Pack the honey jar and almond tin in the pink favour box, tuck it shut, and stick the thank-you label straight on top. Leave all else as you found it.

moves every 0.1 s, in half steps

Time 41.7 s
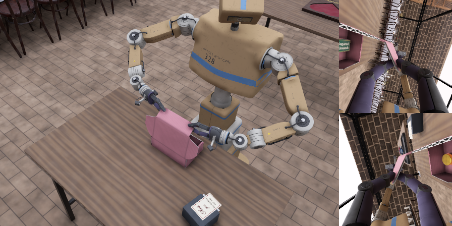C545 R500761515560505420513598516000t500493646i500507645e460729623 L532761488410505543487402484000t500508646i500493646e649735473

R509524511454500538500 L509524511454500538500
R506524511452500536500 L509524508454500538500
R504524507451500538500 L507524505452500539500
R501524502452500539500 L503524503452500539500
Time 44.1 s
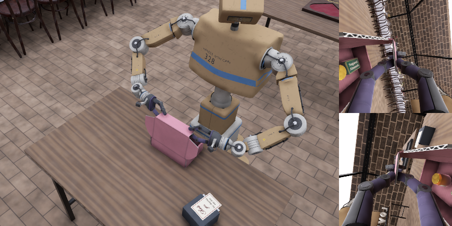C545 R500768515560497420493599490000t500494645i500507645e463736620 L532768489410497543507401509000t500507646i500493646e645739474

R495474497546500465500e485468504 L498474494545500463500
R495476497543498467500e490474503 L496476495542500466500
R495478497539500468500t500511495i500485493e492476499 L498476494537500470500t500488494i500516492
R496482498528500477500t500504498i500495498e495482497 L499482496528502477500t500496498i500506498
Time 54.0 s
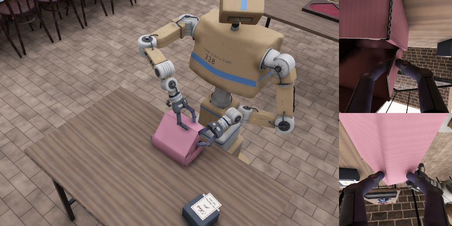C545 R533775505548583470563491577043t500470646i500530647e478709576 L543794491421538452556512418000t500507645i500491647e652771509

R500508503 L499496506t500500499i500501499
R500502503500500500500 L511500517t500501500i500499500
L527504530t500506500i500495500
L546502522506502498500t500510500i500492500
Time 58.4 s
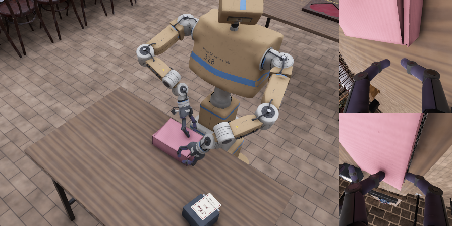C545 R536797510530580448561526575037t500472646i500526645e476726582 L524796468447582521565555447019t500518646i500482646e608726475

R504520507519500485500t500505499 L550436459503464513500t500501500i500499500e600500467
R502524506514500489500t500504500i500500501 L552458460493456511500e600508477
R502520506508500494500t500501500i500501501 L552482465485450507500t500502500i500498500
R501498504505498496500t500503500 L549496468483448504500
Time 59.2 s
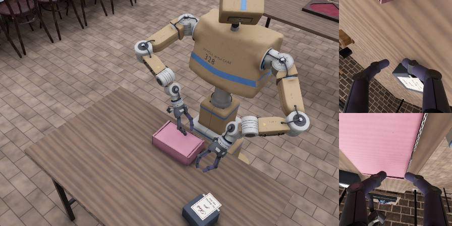C545 R530793512539582458562510577034t500475646i500525646e473722584 L546789450442573464580559491025t500521646i500480646e641732471

R408464511510500487500t500504500i500497500 L571504447499462534500
R401464509511500486500t500505500i500496500 L574504445507478546500e612504530
R400466510510500484500t500501500i500498500 L569504449510496554500
R407468509509500485500t500506498i500489497 L563502451513506557500
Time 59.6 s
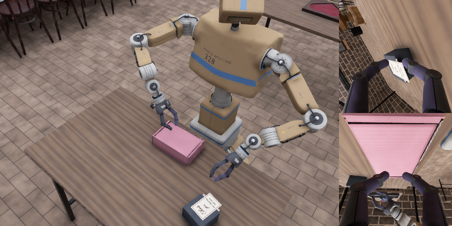C545 R509786514547580464563498577025t500479646i500521646e466716591 L560791438426554461557582506025t500521646i500479646e663734476

R417472509508500488500t500505500i500496500 L556500454513510557500
R434478508508500491500t500503501i500497501 L550500459510512554500
R454484507505500493500t500502501i500499502 L546502465509512549500
R478490505t500503499i500495499 L537502475508508538500
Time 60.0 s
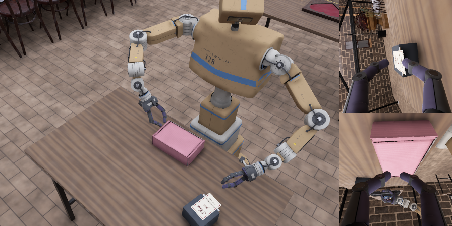C545 R497782515552578467563490577015t500484646i500516647e466712592 L570791429408527471525596512025t500521646i500479646e670737481

R494494505502500499500t500501500i500498500 L526500484506506526500
Rt500504499i500494498 L513498494
Rt500499501i500501501 L504498499499500506500
hold
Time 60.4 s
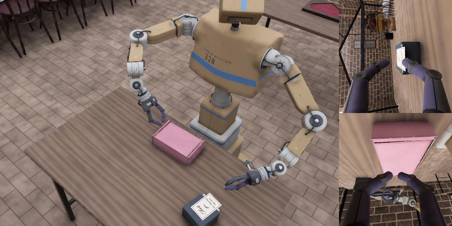C545 R497782515553579468563490577010t500486646i500512646e466711592 L572791428406519473516598513025t500521646i500479646e669741483

Rt500498501
hold
R500498503
L498496504
hold
L498496504
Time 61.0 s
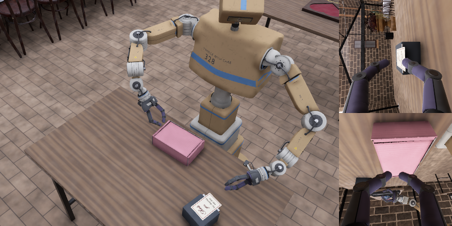C545 R497782515553579468563490577013t500485646i500514647e466711592 L572791428406519472516598513025t500521646i500479646e669742483

hold
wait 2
L489510493500502500500
L476524483t500499500
L466534474
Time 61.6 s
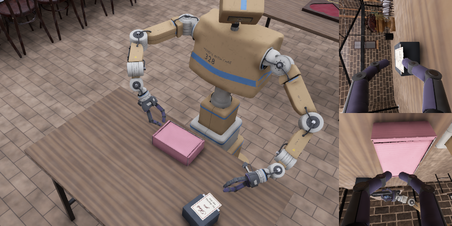C545 R497782515553579468563490577013t500485646i500514647e466711592 L570794426406519473516598513025t500521646i500479646e664744483

L462536469
L463524471t500496499i500505499
L467512475t500495500i500504500
L471504480
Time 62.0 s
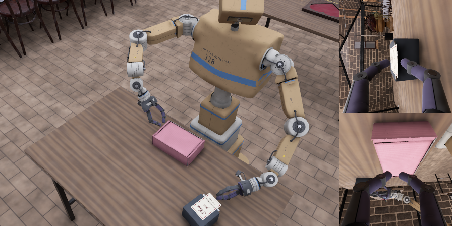C545 R496782515553579468563490577013t500485646i500514647e466711592 L562800419405519474516598513018t500517646i500482646e650750482

L475500485t500496501i500503501
L485496491t500496500i500504500
Lt500495500i500504500
Lt500495500i500505500
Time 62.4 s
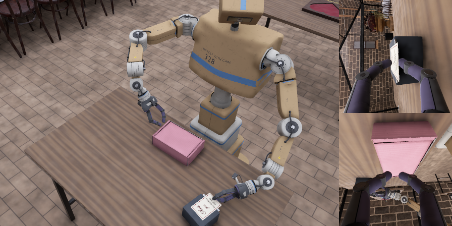C545 R496782515553579468563490577013t500485646i500514647e466711592 L559800417406519473516598513010t500512646i500486646e643750481

Lt500495500i500504500
Lt500495500i500504500
L500492503t500496500i500505500
L500476503t500497500
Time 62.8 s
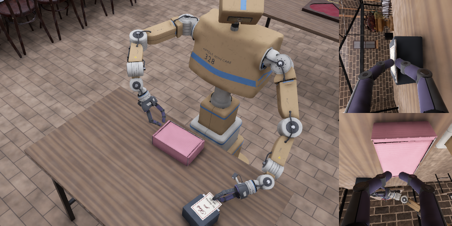C545 R496782515553579468563490577013t500485646i500514647e466711592 L559800417406519473516598513000t500506646i500490647e644750481

L501458504t500499500i500501500
L506446508t500494497i500507497
L511438514t500490494i500514493
L513436528t500487493i500519490
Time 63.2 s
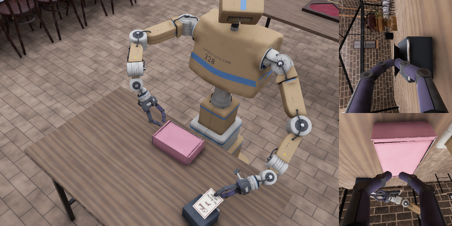C545 R497782515553579468563490577013t500485646i500514647e466711592 L560791417406520473517598513000t500505646i500492646e653745479

L509442549500498500500e561464499
L492464576500496500500
L470486597500496500500
L459496608498494501500
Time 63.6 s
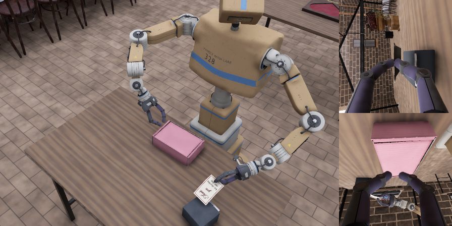C545 R497782515553579468563490577013t500485646i500514647e466711592 L558783431407520470517598513000t500504645i500493646e665740480

L458498609500494503500
L459500608500494503500
L458500607500494500500e484536515
L459498608500492500500e477542519
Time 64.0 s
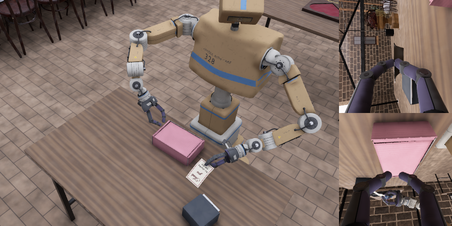C545 R497782515553579468563490577013t500485646i500514647e466711592 L550784454408520465516598514000t500504645i500493646e665746485

L459498608500494500500
L459500608498494501500
L459500608498492501500
L460500605500492500500
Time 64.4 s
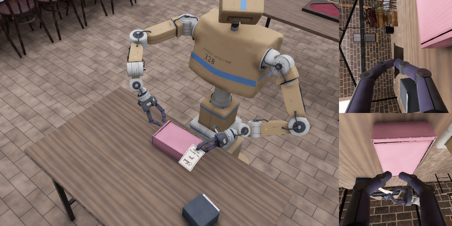C545 R496782515553579468563490577013t500485646i500514647e466711592 L541784476410519461515598515000t500504645i500493646e658759492

L459500608500492500500
L459500608498492501500e435564579
L460502605498492501500
L462500598500494500500
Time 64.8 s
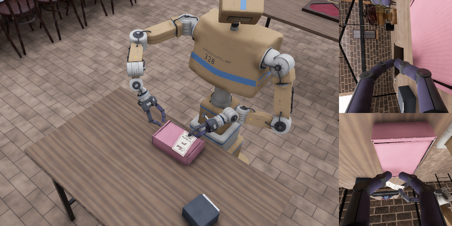C545 R496782515553579468563490577013t500485646i500514647e466711592 L533785498412519456513598516000t500504645i500493646e645772509

L467500592500494500500
L476500571500494500500
L484498550
L492498525
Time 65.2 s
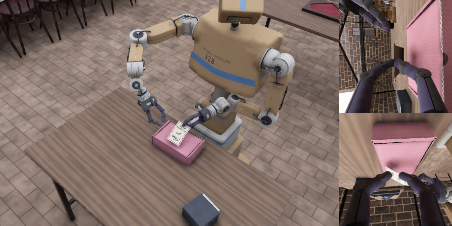C545 R496782515553578468563490577013t500485646i500514647e466711592 L527785513414520453513598516000t500504645i500493646e636778525

hold
L503498500500500500500
hold
R506498501 L503500500
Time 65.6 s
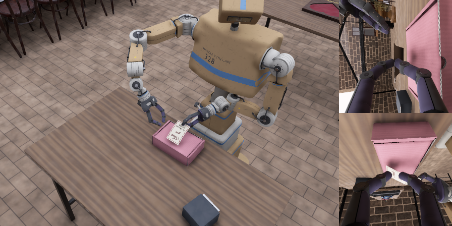C545 R496782515553578468563490577013t500485646i500514647e466711592 L526785514414520452513598516000t500504645i500493646e636778526

R518504488 L500514497
R536510471503498497500 L499528496
R556516452505498496500 L501532494505498496500
R568522441506500495500 L503526497509500492500
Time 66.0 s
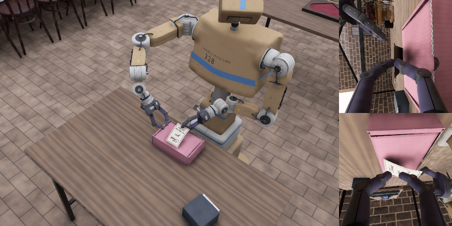C545 R503784509555578470562487578013t500485646i500514647e471713584 L526790513415521452514597517000t500504645i500493646e636778526

R565530444505500496500 L504520502515500487500e495498491
R553534457503500497500 L505514503520500484500
R531540478 L504508505523500481500
R511542494498500501500 L501506504522500482500
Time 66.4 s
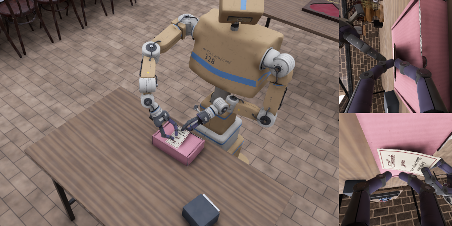C545 R513792500557578472561483577013t500485646i500514647e483717572 L527795513418536456524592530000t500504645i500493646e635778525

R501538502495500504500 L500504503517500486500
R500528503492500506500 L500502500511500491500
R502520506489500509500 L501500502506500495500
R502510506485500513500
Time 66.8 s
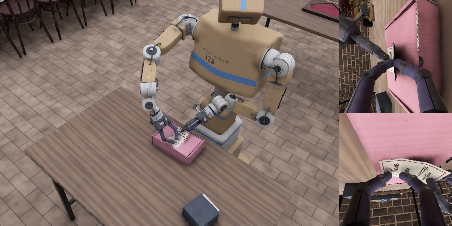C545 R513799499554578469561489578011t500486646i500514647e483721574 L527796513421546460531587539000t500504645i500493646e633777525

R504512507486502511500
R504512507489502509500 Lt500492496i500514493
R502510506495500507500t500497501 Lt500497499i500505498
Lt500501500i500499500
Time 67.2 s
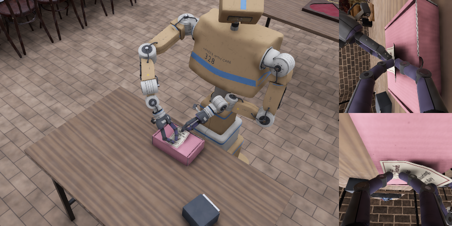C545 R513799499548578461562501578010t500487645i500514646e478723579 L527796514421546460531587539000t500505645i500493646e633777525

Rt500496502 Lt500503500i500497500
Rt500495502 Lt500505500i500495500
Lt500508500i500494500
Rt500494503i500502501 Lt500509500i500497500
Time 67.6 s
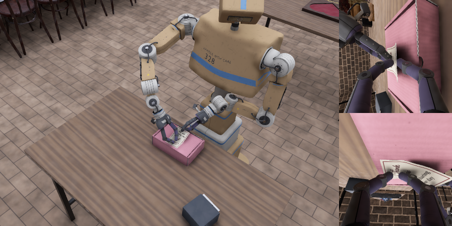C545 R513799499548579461562501579009t500487645i500513646e478723579 L527796514421546460531587539006t500510646i500488646e633777525

Lt500507500i500499501
Rt500493503 Lt500504500
L501496502
Rt500492503i500502501
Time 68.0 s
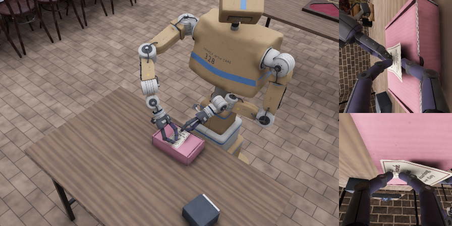C545 R513799499548578461562501579009t500487645i500514646e478723579 L526796513421546460531587539013t500517646i500487647e633777525

Ri500503501
Rt500491504 Lt500500501
Lt500499501
Rt500490504 Lt500498500
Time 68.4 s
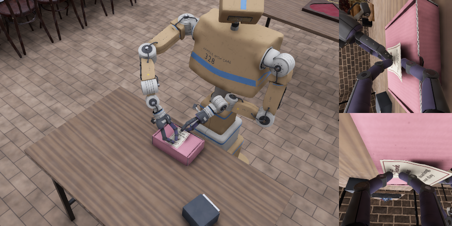C545 R513799499548579461562501579010t500487646i500514647e478723579 L527796514421546460531587539013t500517646i500487647e633777525

Rt500490503 L503498500
Rt500490503i500503501 Lt500498500
L504498499
Rt500489503
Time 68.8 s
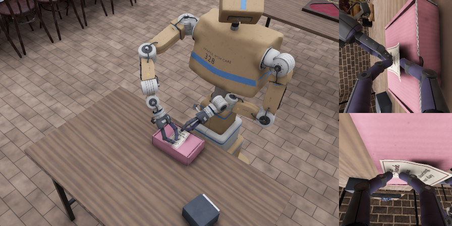C545 R513799499548578461562501579011t500487646i500514647e478723579 L527796514421546460531587539011t500515647i500487647e633777525

Lt500499499
Rt500489503 Lt500499499
Rt500489504
Rt500488504i500504501 L504498502
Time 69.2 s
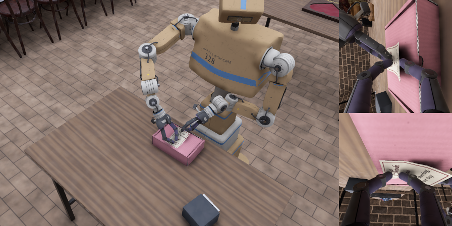C545 R514799499548578461562501579011t500486645i500514646e478723579 L527796513421546460531587539011t500514646i500487647e634777525

L504498505
L505498506
L506496508
L506496508
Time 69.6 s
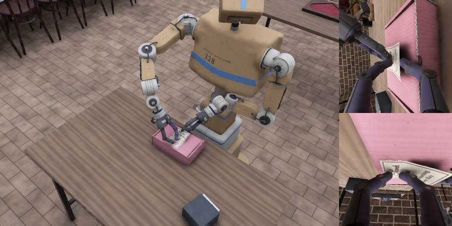C545 R514799499548578461562501579011t500486645i500514646e478723579 L527796514421546460531587539011t500515646i500487647e634778525

R501510504t500487504 L508496509t500498499
L508496509
L508496509
Ri500503501 L505498506t500501500
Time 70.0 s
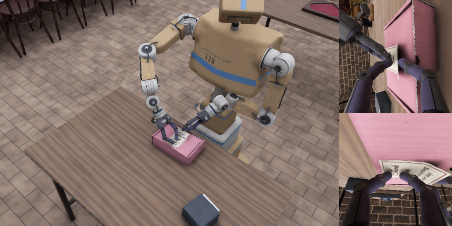C545 R514799500548578461562501579014t500485646i500515647e478723579 L528796515421546460531587539010t500513646i500487647e635778526

L504498505
L504498505
Rt500489503 L504498505
Ri500502501 L504498505
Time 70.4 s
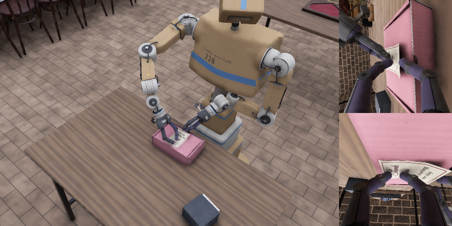C545 R514799500548578461562501579014t500485646i500516647e478723579 L529796516421546460531587539011t500515646i500487647e635778527

Rt500490503 L504498505
L504498505
Ri500501501
hold
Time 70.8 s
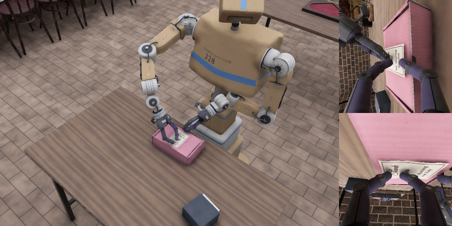C545 R514799500548578461562501579014t500485646i500515647e478723579 L529796517421546460531587539011t500515646i500487647e635778527

Rt500491503 L501498502
hold
Ri500501501
R500504503t500492503 L509496508498500501500
R501492504 L521494522495500504500
R507488512 L538492531492500509500t500502500i500497500e530502517
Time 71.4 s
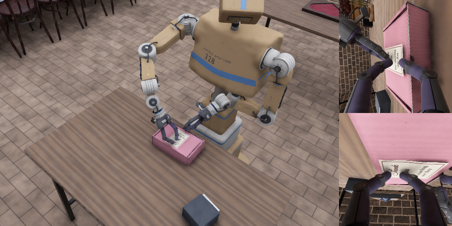C545 R513799500548579462562501579018t500481647i500516647e477723579 L531796518420545459530588537011t500515646i500487647e637778529

R515492521500498500500t500496501i500499499 L553490534489502512500
R515500521t500505498 L568488514486506514500t500509500i500490500
R510512512t500507498 L581490483484512518500
R505514503t500506498 L586490460484516521500t500510500i500490500
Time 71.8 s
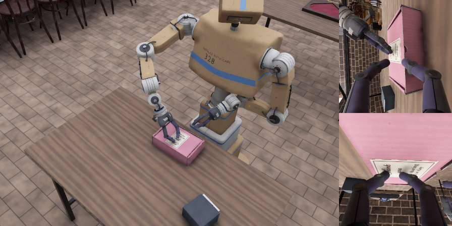C545 R516799503548579461561501579017t500482647i500515647e475723581 L545794521415533459523593528026t500522646i500480647e652776525

R503510503t500504499 L581490454485516520500t500509500i500490500e590444408
L566492461487514516500t500509500i500490500
Rt500503500 L548494471489510512500
L530496483494506508500
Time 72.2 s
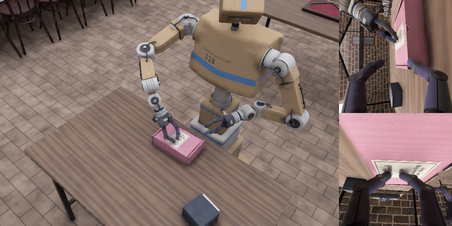C545 R515799502548579461561502579014t500484646i500515646e475724582 L559792512408519466514597517047t500532646i500469647e668766510

L513498494
R508502509
R510492512t500503500
R514484520
